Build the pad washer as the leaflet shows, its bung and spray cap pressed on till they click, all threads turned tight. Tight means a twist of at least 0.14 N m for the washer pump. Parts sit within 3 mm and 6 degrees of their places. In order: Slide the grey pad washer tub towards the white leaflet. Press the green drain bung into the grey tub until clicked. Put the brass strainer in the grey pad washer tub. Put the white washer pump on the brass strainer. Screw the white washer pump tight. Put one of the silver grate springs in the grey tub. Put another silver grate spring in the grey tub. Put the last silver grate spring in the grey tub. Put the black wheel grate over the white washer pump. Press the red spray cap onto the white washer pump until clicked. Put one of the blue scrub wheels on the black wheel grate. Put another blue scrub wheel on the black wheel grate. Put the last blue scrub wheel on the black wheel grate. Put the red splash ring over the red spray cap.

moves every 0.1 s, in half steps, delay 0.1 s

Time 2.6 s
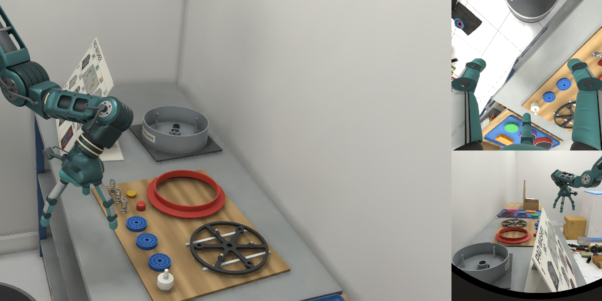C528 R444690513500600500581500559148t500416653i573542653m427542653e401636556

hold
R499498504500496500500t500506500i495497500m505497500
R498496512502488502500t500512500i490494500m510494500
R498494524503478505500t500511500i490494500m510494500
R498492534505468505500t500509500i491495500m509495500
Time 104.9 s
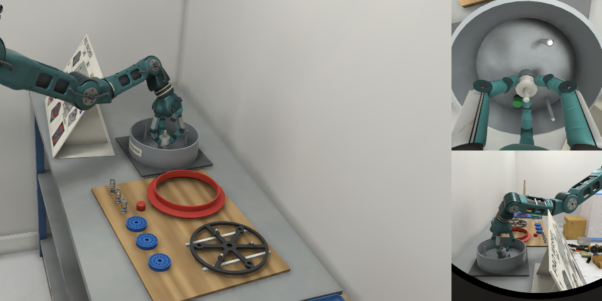C528 R479717659500600500402500521032t500476652i520512652m478513652e421662611

Ri485488492
R502500498500500500500i485488492
Ri485488492
Ri485488492
Ri486488492
Rt500507497i491493496m510494496
R502500498500496500500t500501500i498499500m502499500
R504498498500494502500t500499500i501500500m499500500
R504500498500494502500t500499500i501501500m499501500
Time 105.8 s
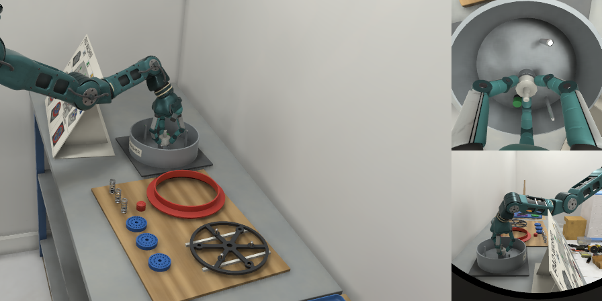C528 R480717659500600500402500519035t500474652i521512653m477513653e421662611

R504500498504484504500t500498499i501501499m499501499
R502500498509456510500t500497500i502501500m499501500
R502500498513434513500t500497500i502501499m498501499
R504498498513426517500i502501500
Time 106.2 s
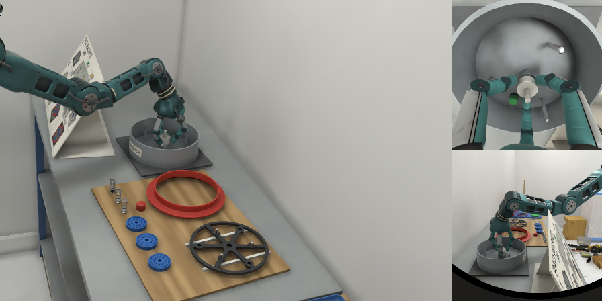C528 R480717658493600504401493490040t500472652i523514652m475515652e422666606

R504498500509428519500
R504496502507436518500i502501500
R502498502505452514500
R502500500502476506500
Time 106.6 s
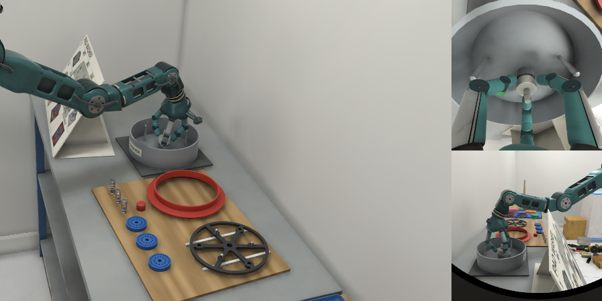C528 R480716659478597502418483446042t500471652i525515652m474515652e430661603

Rt500499500
Rm500500501
hold
R500500500500500502500
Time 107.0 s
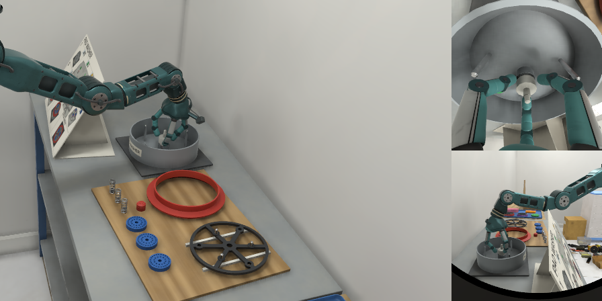C528 R480716658478597502420483443044t500470652i526515652m473515652e430661603

Rt500501500i499500500m501499500
Rt500504500i496498500m505497500
R498500502500504500500
R496500502t500504500m502499500
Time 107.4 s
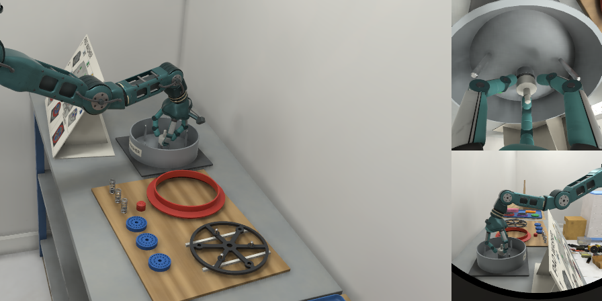C528 R480716659477597503419482444038t500473652i523513652m476514653e430660603

R498502500500508502500t500504500i496498500m499500499
R500502498500538502500t500499500i499499500m501499499
R498502496498578500500t500503499i495497498m507496498
R496502498498600500500t500507497i491495496m513492496
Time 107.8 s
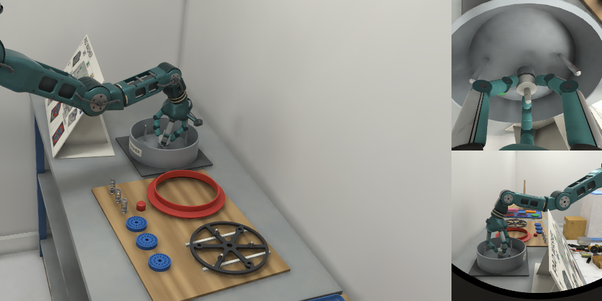C528 R480717658478597509406481471036t500473652i521512652m476514652e428663603

R496500498498606500500t500511496i487493494m516491494
R498498498500608500500m514492494
R498500500500608500500i489493495
R498498500498608500500
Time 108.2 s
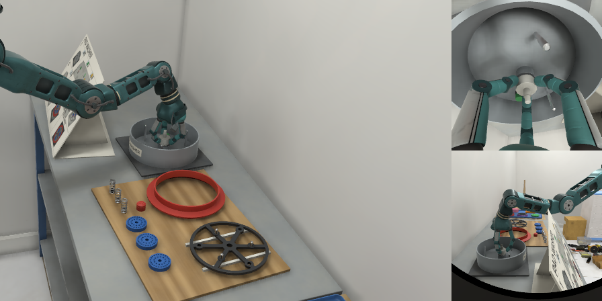C528 R479717658494597523420481557033t500475652i520512652m478513652e424664606

R498498500498606500500
R498500502498598500500
R500498502498588500500
R500498500500560500500
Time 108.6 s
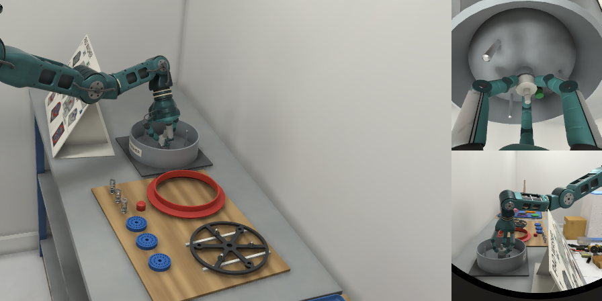C528 R479717659510597521475483595033t500475652i521512652m478513652e426652613

hold
hold
Ri490493495m512493494
R502500500502496502500t500504499i495497498m506497498
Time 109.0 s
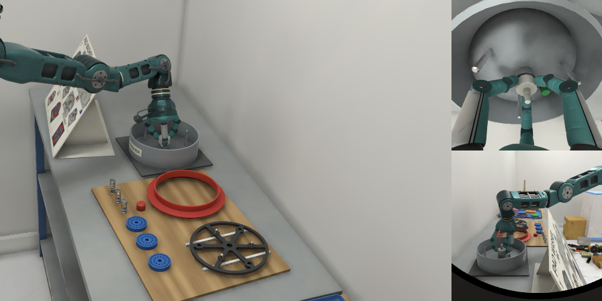C528 R479717659511597520480483596033t500475652i521512652m478513652e427649614

R504500500500494500500t500499500i501500500m500500501
R504498500500486500500t500499500m499500500
R504500500502456500500t500498500i501501500m499501500
R504500500502424502500t500498500i501501500m498501500
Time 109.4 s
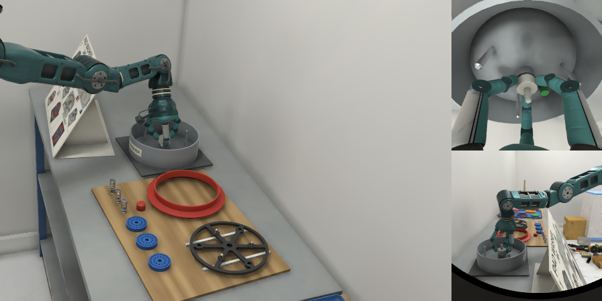C528 R480717659507597522464482592037t500473652i523513652m477513653e426654613

R502500498502404500500t500497500m497502500
R502498500502396500500t500498500
R502500500502392500500i501500499
R504500502502392500500i502501500
